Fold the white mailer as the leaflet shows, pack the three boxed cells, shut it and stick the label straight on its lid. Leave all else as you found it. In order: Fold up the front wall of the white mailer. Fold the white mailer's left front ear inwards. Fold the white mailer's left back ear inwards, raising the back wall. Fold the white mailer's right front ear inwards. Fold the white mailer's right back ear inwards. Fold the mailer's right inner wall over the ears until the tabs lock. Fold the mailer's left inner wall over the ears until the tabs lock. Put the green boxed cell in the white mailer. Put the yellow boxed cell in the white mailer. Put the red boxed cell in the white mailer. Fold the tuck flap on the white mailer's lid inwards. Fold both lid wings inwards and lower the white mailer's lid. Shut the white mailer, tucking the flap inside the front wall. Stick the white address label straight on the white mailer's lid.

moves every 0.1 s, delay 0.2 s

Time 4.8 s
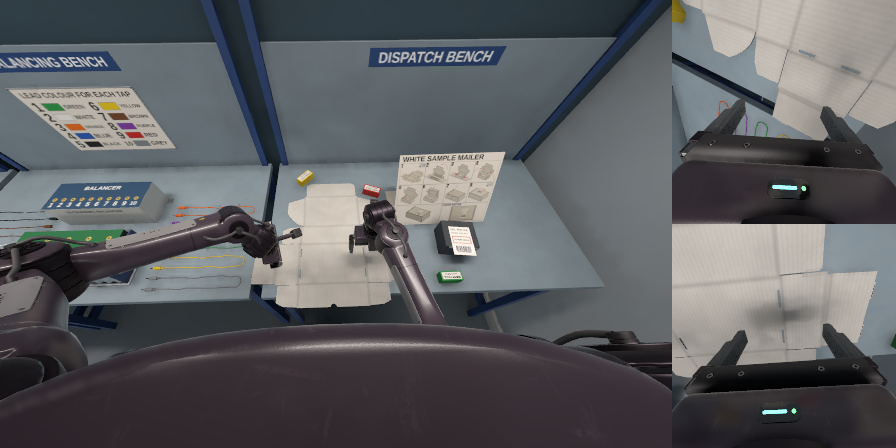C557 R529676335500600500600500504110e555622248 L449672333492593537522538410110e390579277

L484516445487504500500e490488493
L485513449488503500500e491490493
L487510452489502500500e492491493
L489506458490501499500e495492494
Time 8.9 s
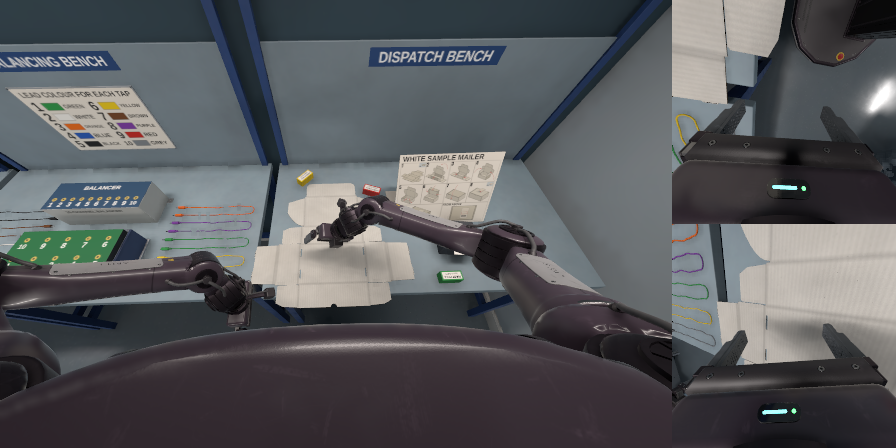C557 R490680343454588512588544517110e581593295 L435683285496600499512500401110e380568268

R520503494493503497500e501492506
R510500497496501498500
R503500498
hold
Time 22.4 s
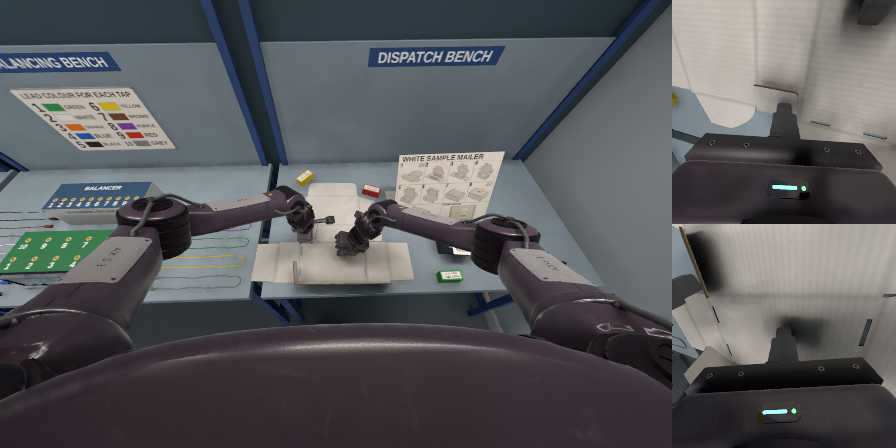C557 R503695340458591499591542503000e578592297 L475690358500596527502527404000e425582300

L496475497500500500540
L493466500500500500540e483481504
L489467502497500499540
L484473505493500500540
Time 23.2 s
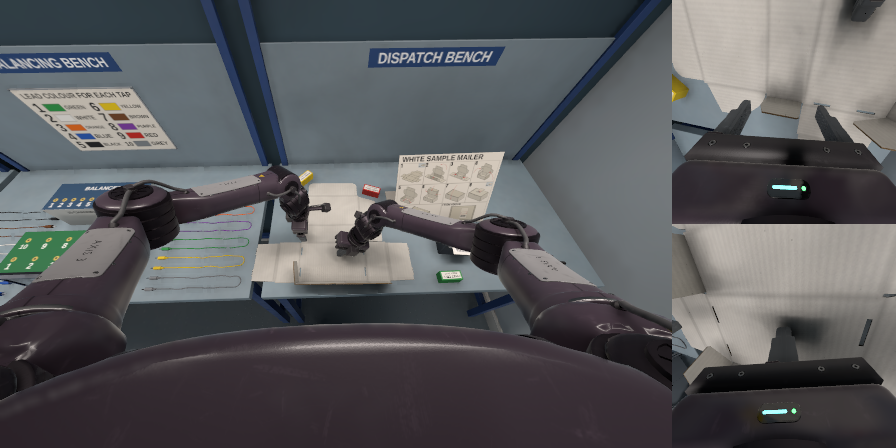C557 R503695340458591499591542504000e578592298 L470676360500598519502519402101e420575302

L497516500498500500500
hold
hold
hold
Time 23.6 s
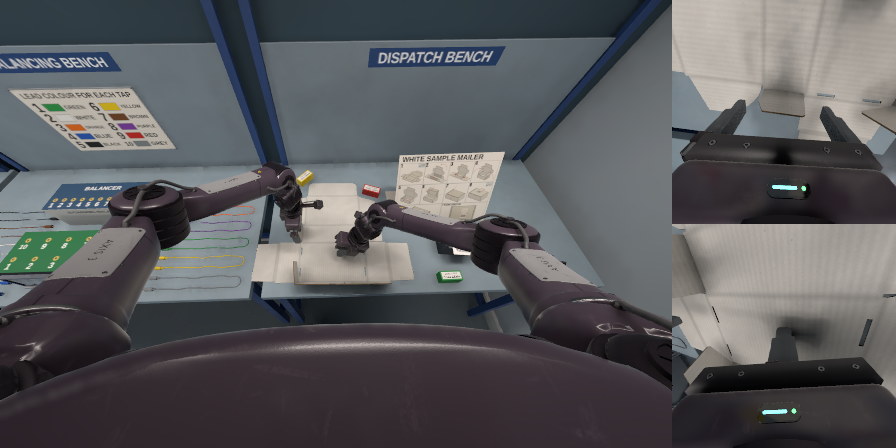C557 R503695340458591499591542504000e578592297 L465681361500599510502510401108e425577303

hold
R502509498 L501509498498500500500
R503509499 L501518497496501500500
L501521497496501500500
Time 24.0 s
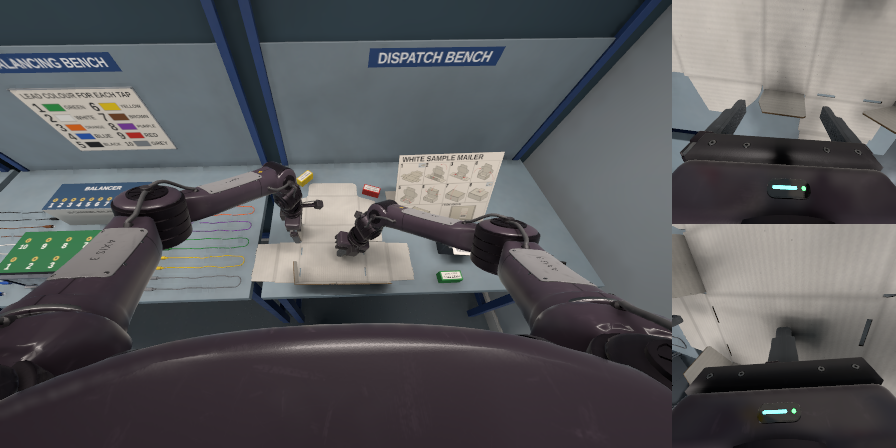C557 R503695340458591499591542504000e578592297 L465682361500599510502510401108e425577303

L501517497496500500500
L501507491497500500500
L500494487498500500500
L498486487498500500500
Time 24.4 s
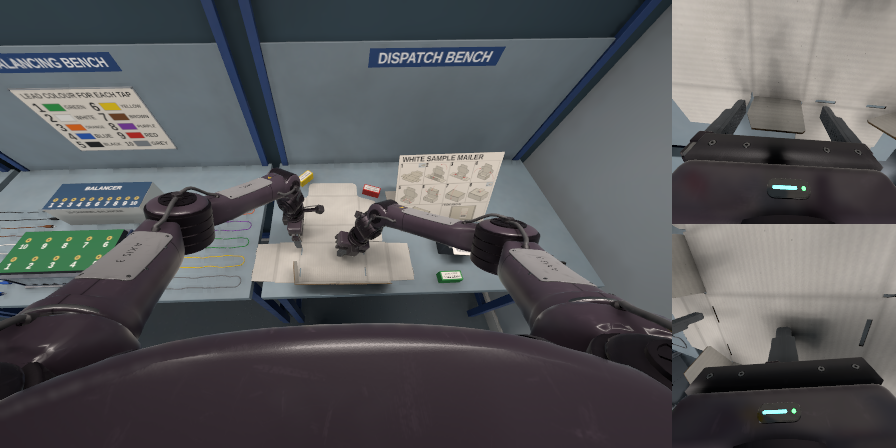C557 R503695340458591498591542504000e578592297 L466690359500600503501503400108e434581303

L499482485497500500500
L500481481495500500500
L500480477494500500500
L501481473492500500500
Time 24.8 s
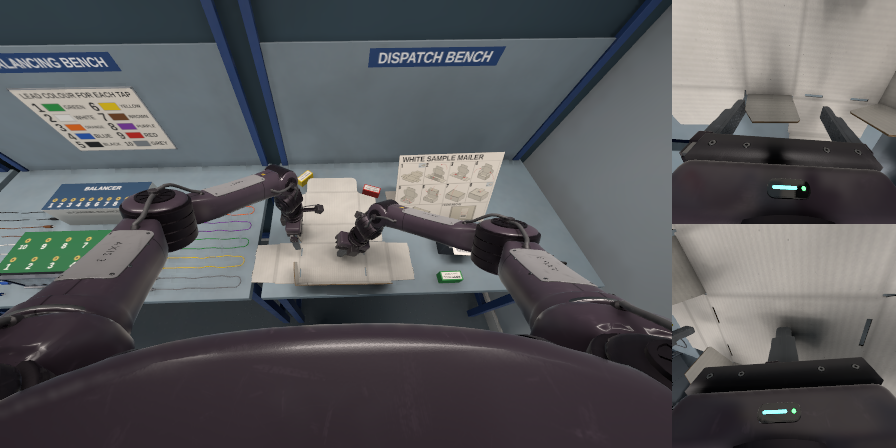C557 R503695340458591498591542504000e578592297 L466683355500600502502502400109e427578302

L500484470489500500500e496492502
L500490466486501500500e502494503
L500494465485501500500e504496503
L499501465488500500500e501498502
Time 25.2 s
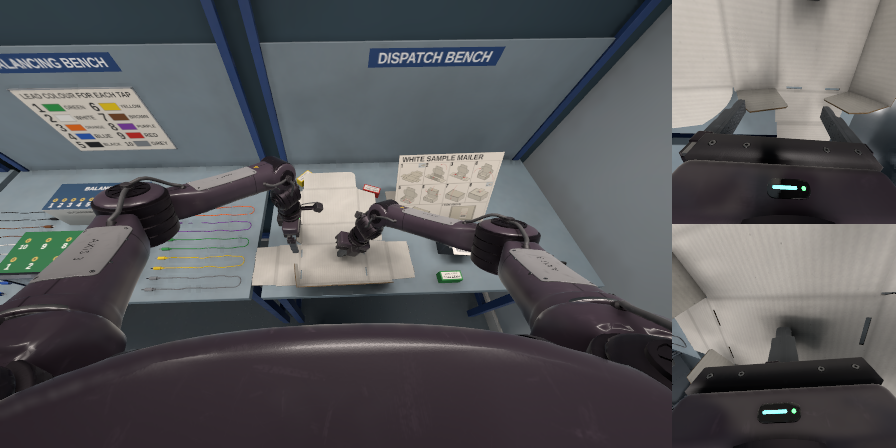C557 R503695340458591498591542504000e578592297 L466674346501600493502493400109e420574302

L498509467e496502498
L497517470500501500500
L496522475507501500500
L497521482504500500500
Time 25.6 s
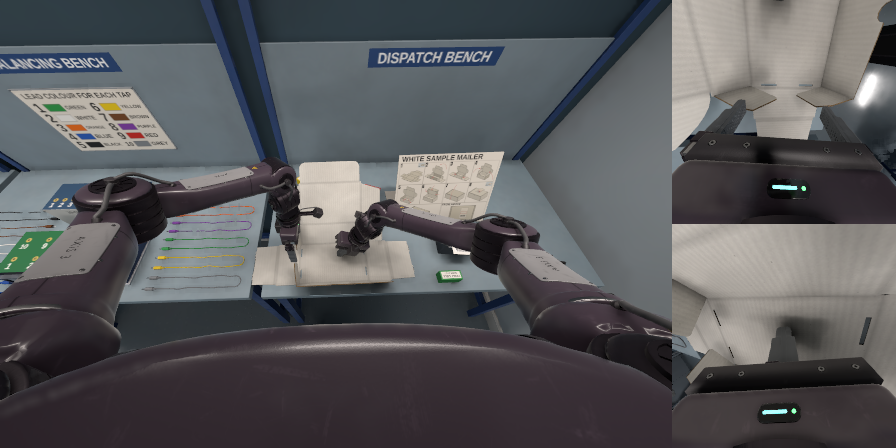C557 R503695341458591498591542504000e577592298 L466671336501599487502487401108e416571303

L498518492498500500460
L498517502499500500500
L498518507502500500500
L498519504500501500500
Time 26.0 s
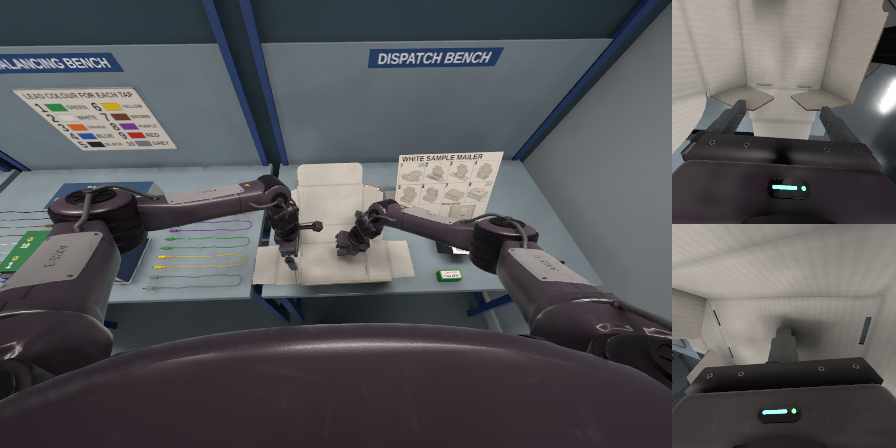C557 R504695342458591499591542504000e577592300 L466673333500600501502501400108e409573300

L498521497
L498522493495501500500
L498523494495500500500
L498521497495500500500
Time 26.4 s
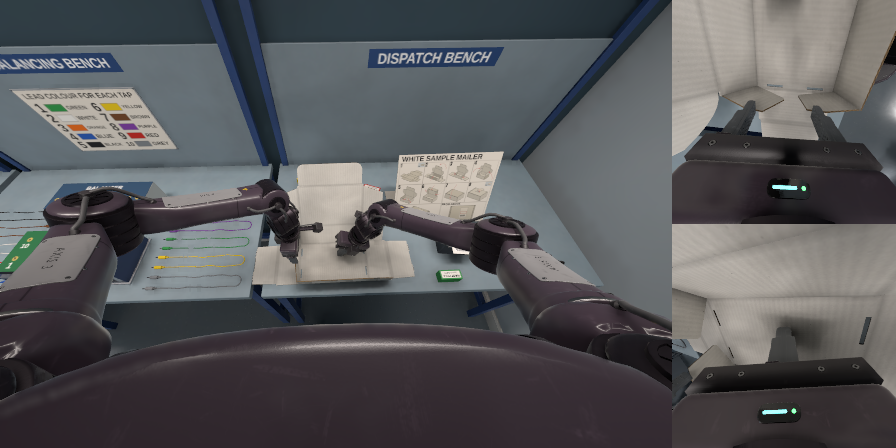C557 R503695342458591499591542504000e577592299 L466675336500600509502509400073e408573298

hold
hold
L497520497497501500490
L497520497500501500479
L497520496500501500500
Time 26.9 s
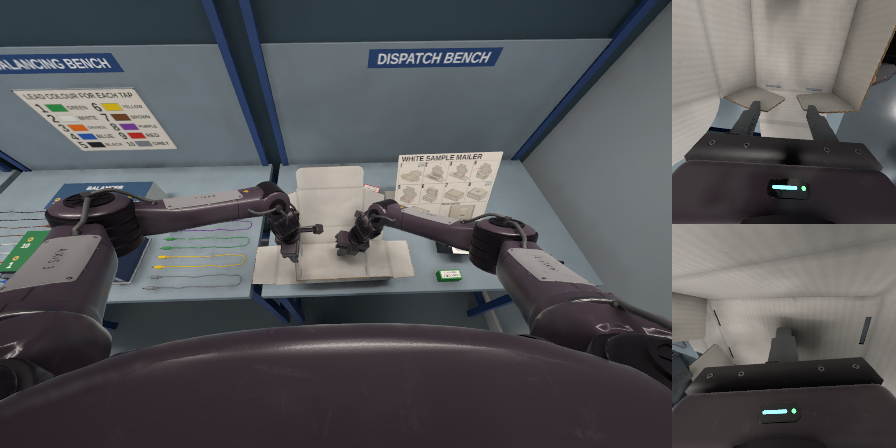C557 R503695342458591499591542504000e577592300 L466675336500600510502510401067e408574299

L498519494500500500500
hold
hold
hold
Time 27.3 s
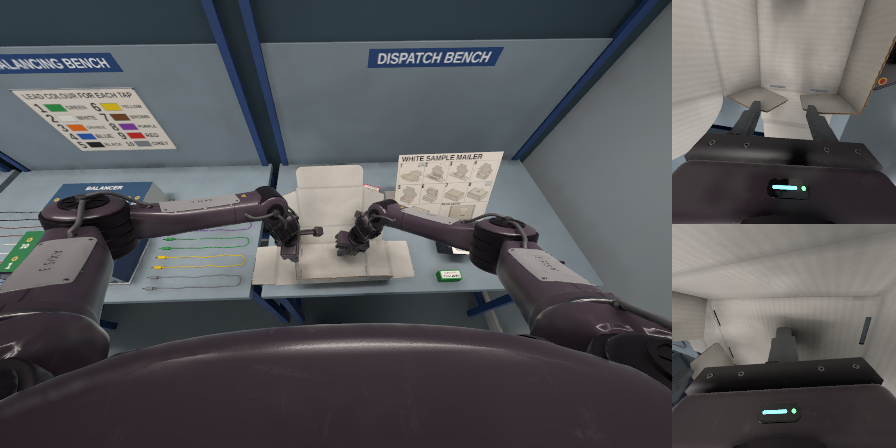C557 R503695341458591499591542504000e577592299 L466676335499599517502517401058e406574297

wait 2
L498515496497500500486
L498517495498501500475
L498519494
L498521493498500500500
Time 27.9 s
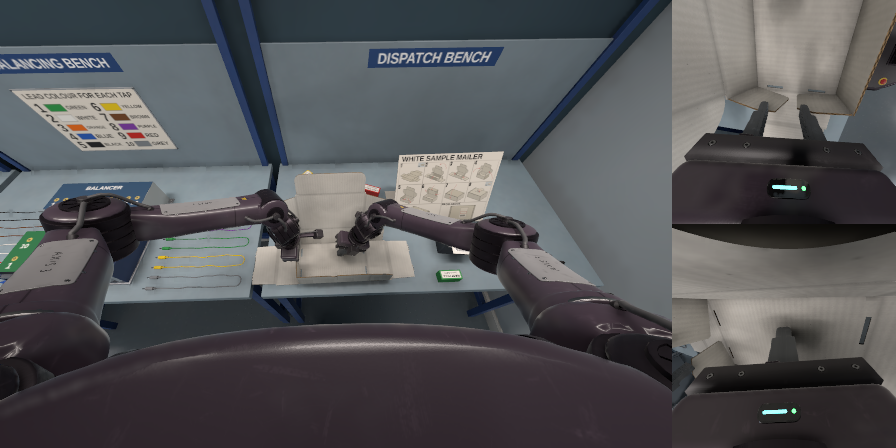C557 R503695341458591499591542504000e577592299 L466677335499599517502517401044e406575296

L498519495
hold
hold
hold
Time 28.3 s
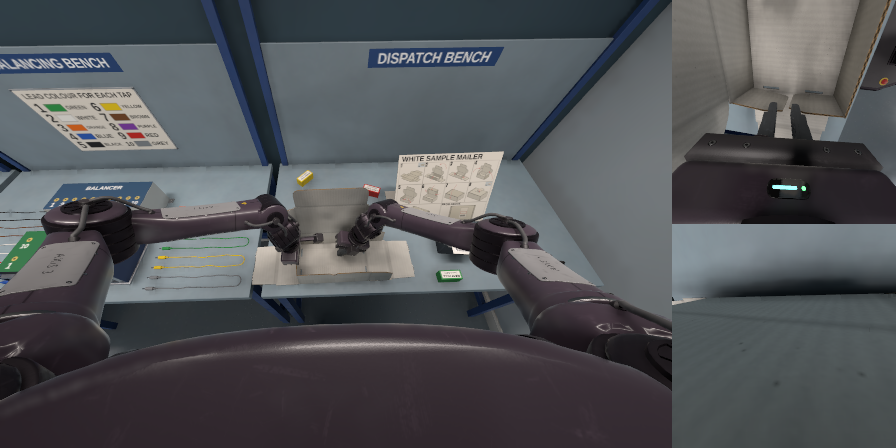C557 R503695341458591499591542504000e577592299 L466679333500599517502517401019e406576296

hold
R510497499501499498500 L498513500500500500500
R521486497502497497500
R536483495504495496500e536483495
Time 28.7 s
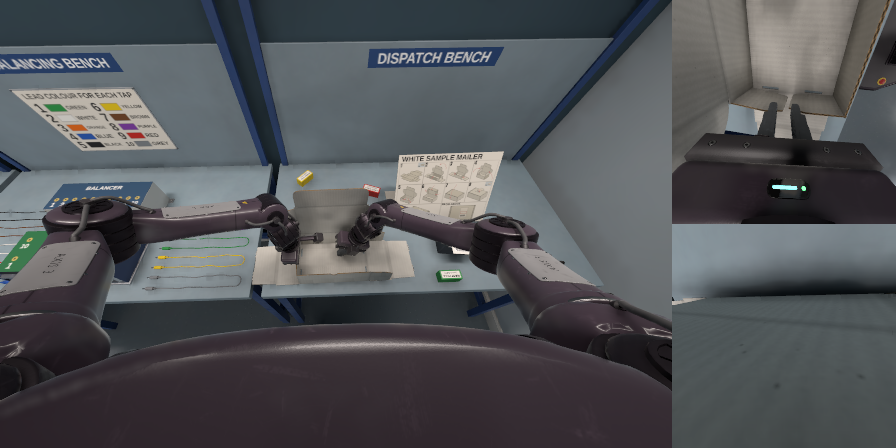C557 R503695341458591499591542504000e577592299 L466679333500599516502516401019e406576296

R545485492506494496500e541481491
R551489489506493496500e541482486
R550492487506492495500e538483482
R548495485507491495500e535484480
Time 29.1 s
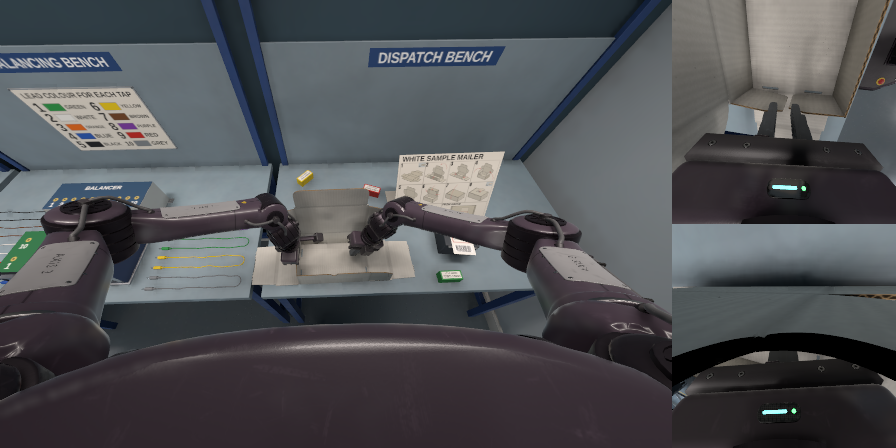C557 R518689338463593502592536512000e592586296 L466679332500599515501515401019e406575295

R547497482507491495500e533484478
R547499479507492495500e531484475
R544500476506492495500
R534501468505493496500
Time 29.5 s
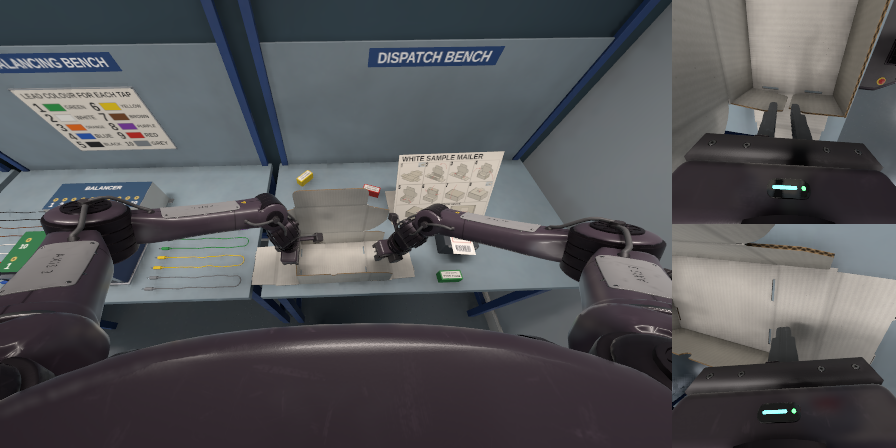C557 R539686332470595508592527527000e608578287 L466678332500599515501515401019e405575295

R521501460504495497500
R501501459502498498500
R483502465
R469502483
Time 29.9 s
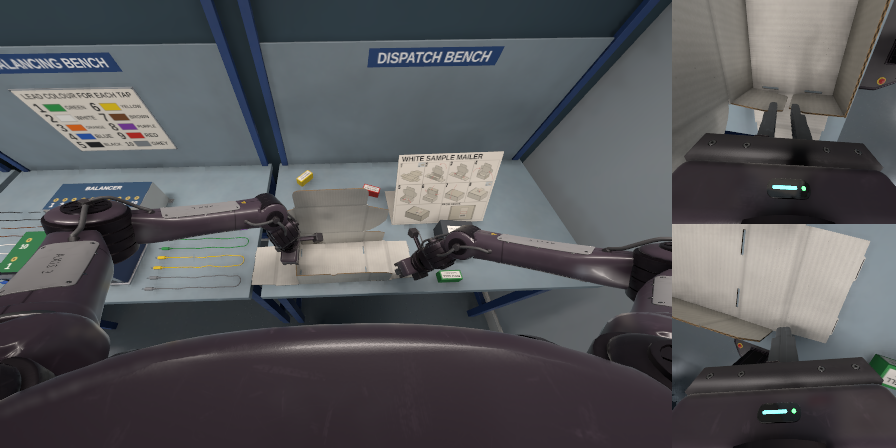C557 R555686318474596513590519539000e619572274 L466679333500599516501516401019e405575295

R464502503e485513519
R476502523500501501500e484509521
R490501537500503503500
R491500537500503503500
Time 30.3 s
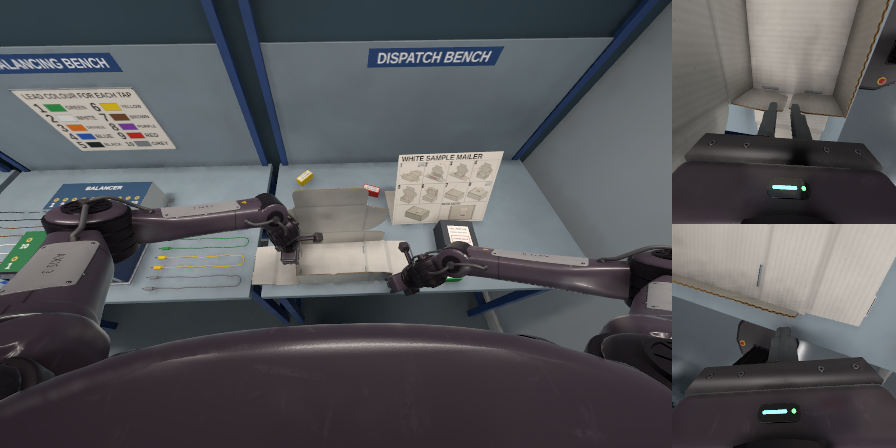C557 R544687310475596513590518539000e617576276 L466679333500599516501516401019e405575296

R484499531501503503500
R473499524501503503500
R466499517501503503500 L497513499
R464499506501503503500
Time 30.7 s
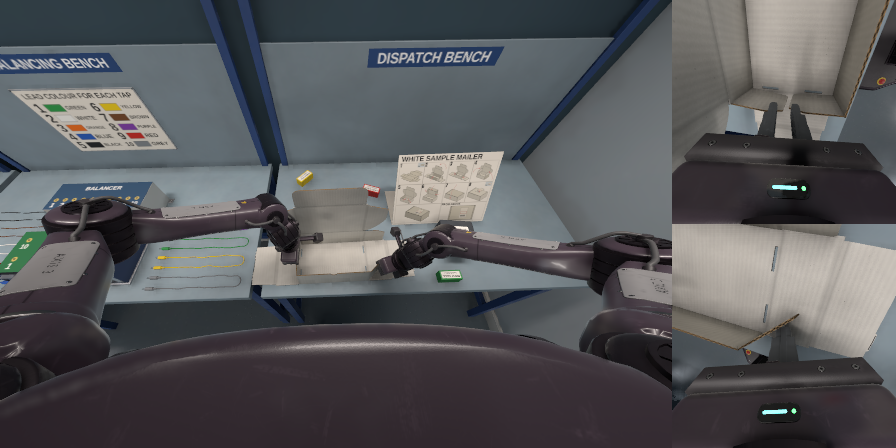C557 R538687324471595515591522535000e611579282 L466679333500599516502516401019e405576295

R462499496501503504500e487510507
R463500484501503505500e491509503
R472497478501503504500
R485482486
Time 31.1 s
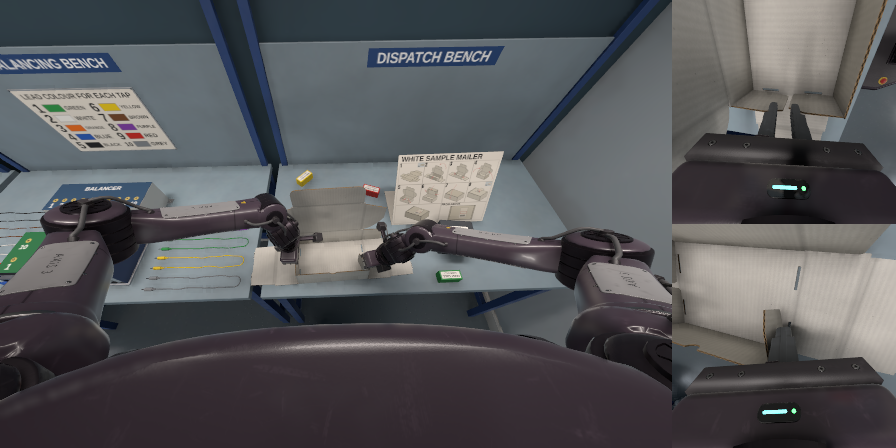C557 R524687327468593517592526531000e604583286 L465679333499599516501516401019e405575295

R500467500
R515463512500502503500
R526468516500504507500
R536482519500506510500
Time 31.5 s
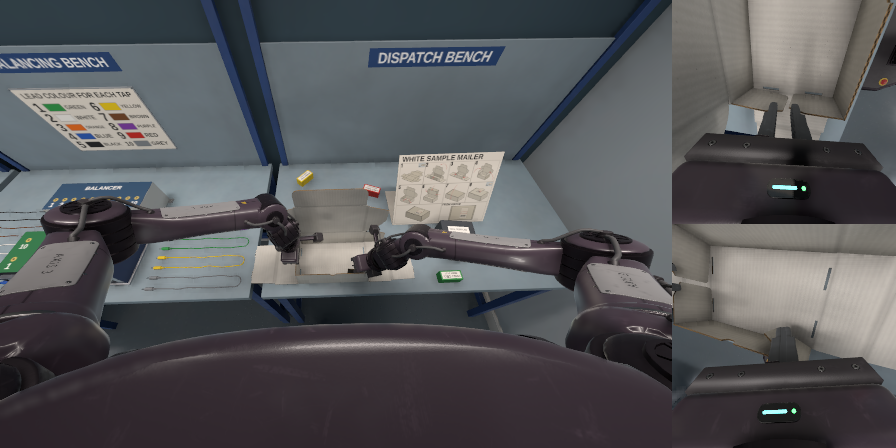C557 R518679323465592519591529529000e607582285 L466679333500599517502517401019e406575295

R542498521500507512500e522484477
R541511524500508513500e514491483
R538519527500508513500
R534524528500507512500
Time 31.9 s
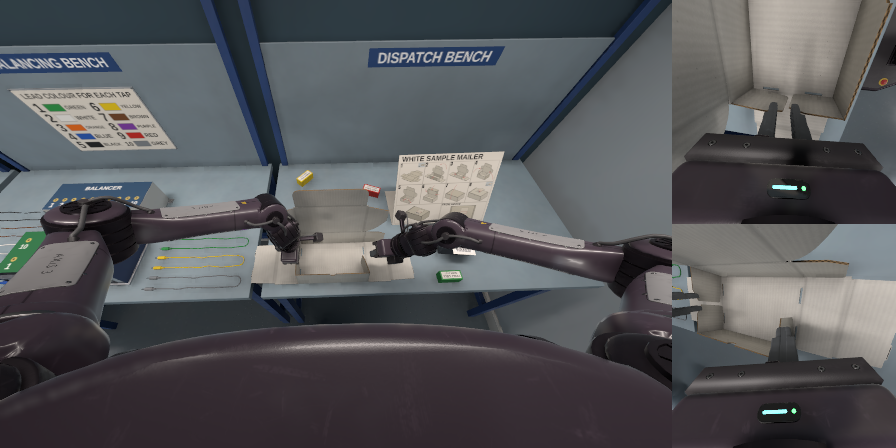C557 R533671331455586522589541521000e617574277 L466679333500599517502517401019e405575295

R531525529500507511500
R525525534500506510500
R517523539500505508500
R501517542501503504500
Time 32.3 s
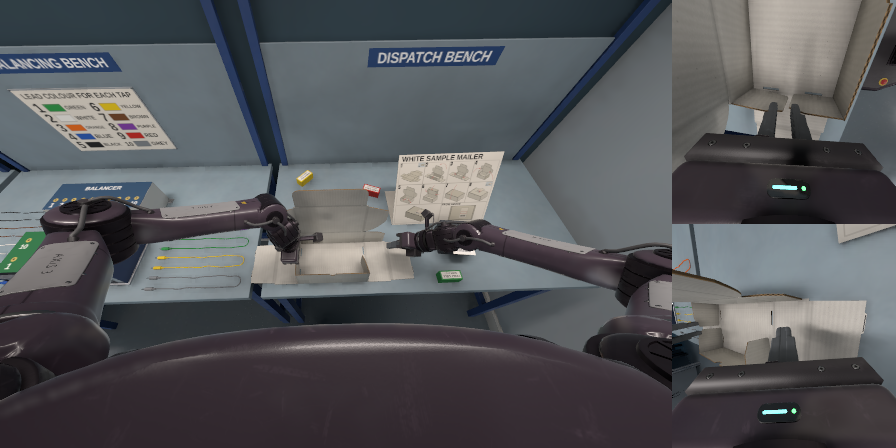C557 R549680343442576528581557511000e617577274 L466679333500599516502516401019e405575295

R487513539
R473507520
R466502500
R478500493e497501502
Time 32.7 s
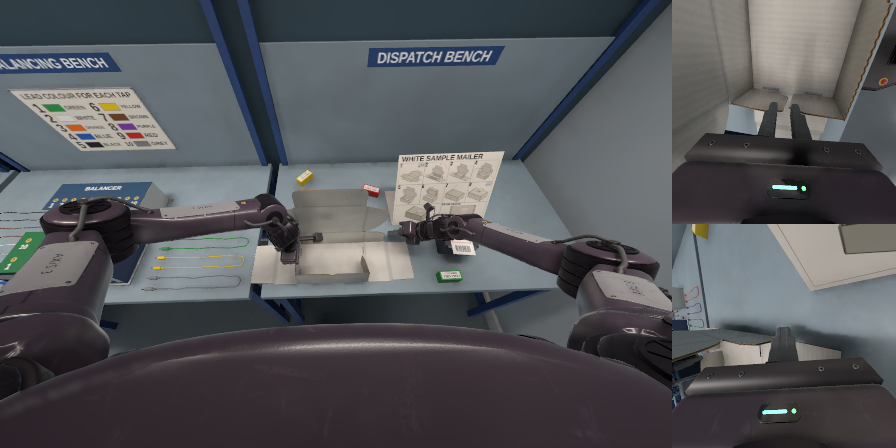C557 R550689360437571531577564508000e605586283 L466679333500599516502516401019e405575294

R492499497
hold
hold
hold
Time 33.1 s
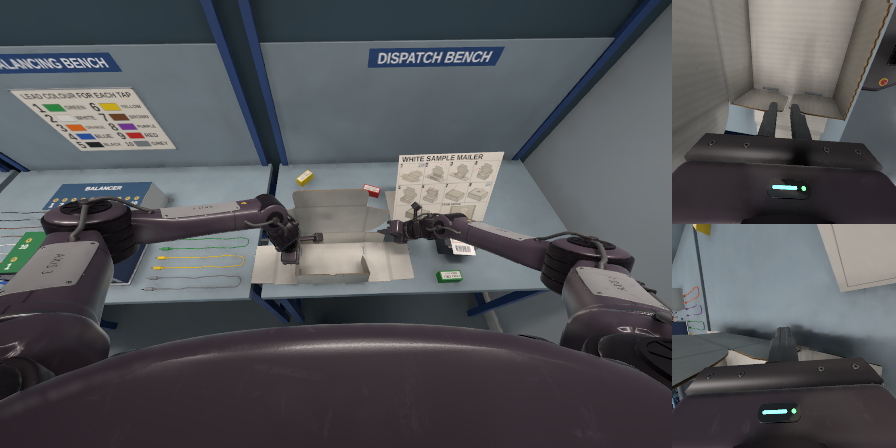C557 R542689360438572531577563508000e603587285 L466679333500599517502517401019e405575295

hold
R498501500
R497501501
hold
hold
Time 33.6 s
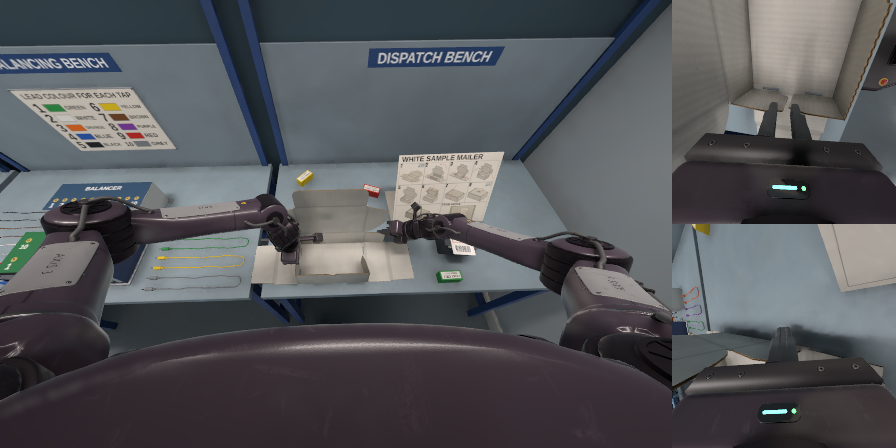C557 R541690360438572531577563508000e602587285 L466679333500599517502517401018e405575294

hold
R500499480500502498500
R498498462500503495500
R491497458500502494500 L497513496
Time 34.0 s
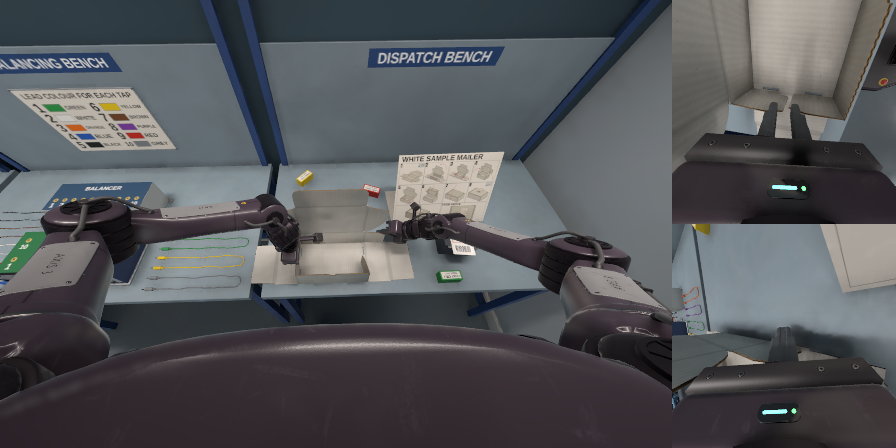C557 R541690360438572532577563508000e602588285 L466679333500599516502516401018e405575294

R480496465500501494500
R468497475500501494500e500501500
R461498484500501494500e491505508
R461499495500501494500e484509513
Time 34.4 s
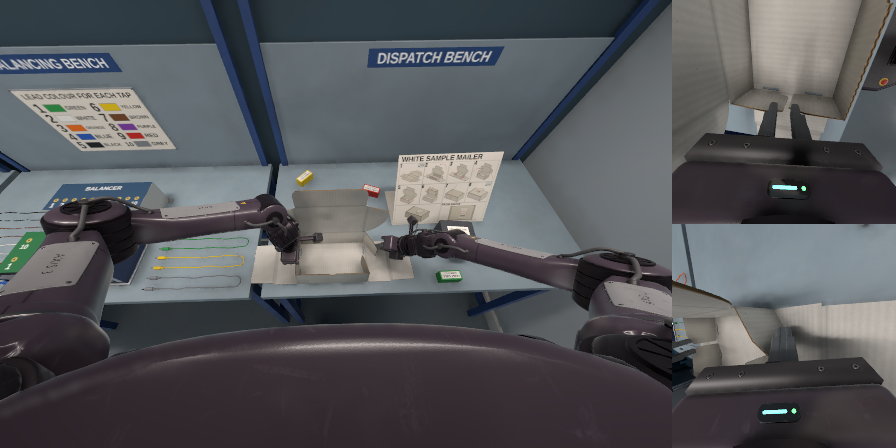C557 R535688344446577534583556505000e610585277 L466679333500599517502517401018e405575295

R463499504500500494500
R468499516500500494500
R473496523500501494500
R486480513
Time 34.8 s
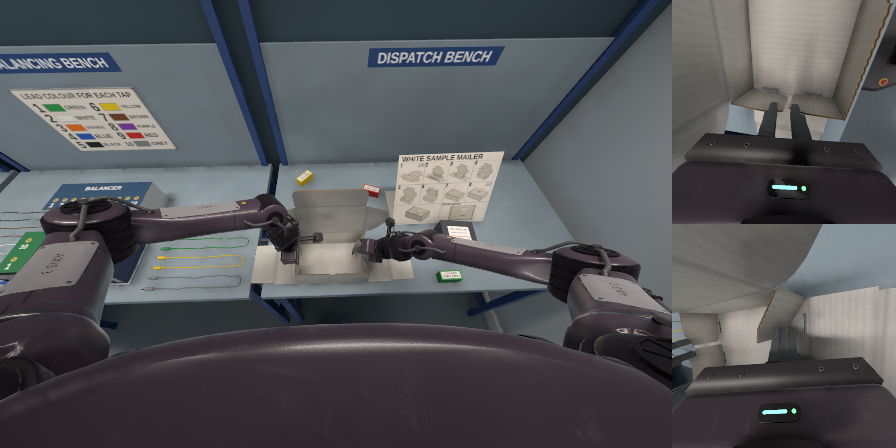C557 R519688343454582534588548504000e605588282 L466679333500599517502517401018e405575295

R500464498499500499500
R516460489497499497500e522477498
R527465486495498493500e521474499
R538480486492496490500e517477499
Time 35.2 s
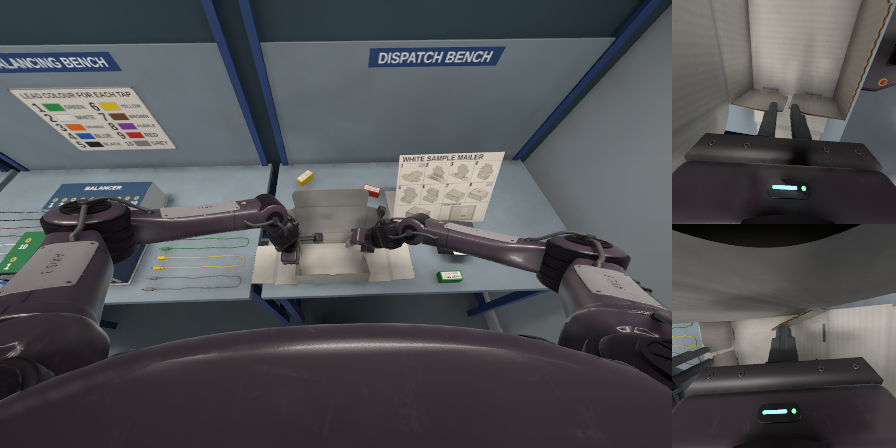C557 R516677346458584534590543503000e602587286 L466679333500599517502517401019e406575294

R545495485490495487516e511482500
R550504486489495486500e507486501
R553509489489495487500e505489501
R555514493490495488500e503492501
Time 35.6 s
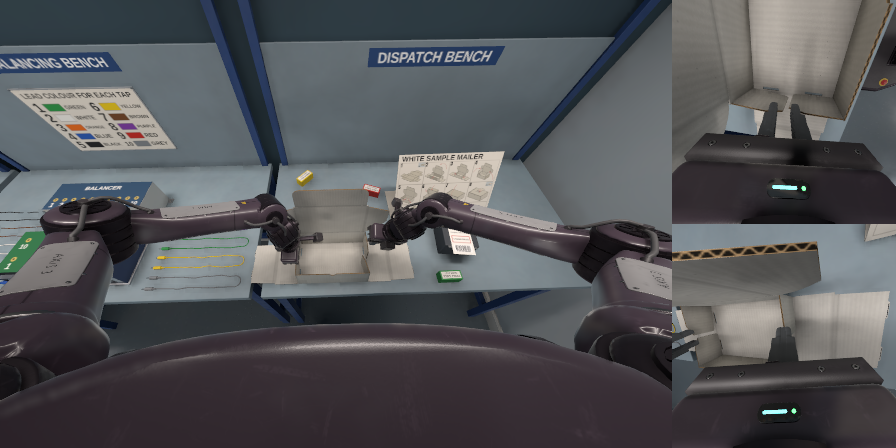C557 R533670340471593522596528505000e610577285 L466679333500599517502517401018e405575295

R554517496491496489500
R552519497492497490500
R550520498493497490500
R546523498494497491500
